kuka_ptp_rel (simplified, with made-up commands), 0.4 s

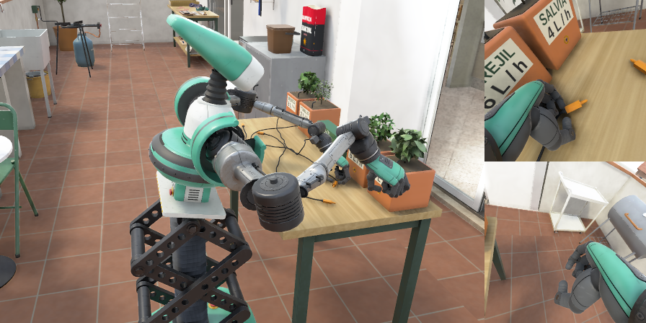R joints 146 88 -122 130 -114 80 -98, 475 -328 192, 12 18 -98, 82 -57 0, 12, tips 17 28 106, 17 66 108, 7 44 74, -10 40 66, -21 39 59. L joints 85 50 -90 97 85 -41 11, 548 97 -4, -14 -17 -98, -79 62 1, 7, tips 17 -31 107, 18 -63 108, 6 -44 74, -10 -40 66, -21 -39 60. Torso joints 193. Base. Camera -161 -1225 758, 23 88 -42, 97 -24 1

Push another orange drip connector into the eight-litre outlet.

L: PTP_REL {A1 -0.10, A2 -0.47, A3 0.04, A4 -0.61, A5 0.10, A6 0.05, A7 -0.21}
L: GRIP(0.8)
L: SET_thumb({thumb_x 0.2, thumb_y -1.7, thumb_z -0.1})
L: SET_index({index_x 0.0, index_y 5.8, index_z 0.1})
